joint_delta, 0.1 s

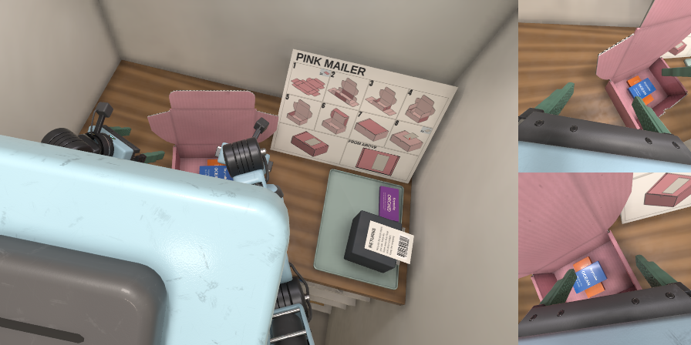R joints 37 1 -19 94 2 -97 30, 545 -148 117, 45 0 -89, -17 -98 -8, 107. L joints 38 17 -27 100 34 -75 1, 551 106 155, 56 -41 -72, -55 -83 5, 105. Torso joints 519. Base. Camera 117 -156 915, 44 -4 -90, 5 -100 6

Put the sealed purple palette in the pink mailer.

R458522539552476522546500 B500500500
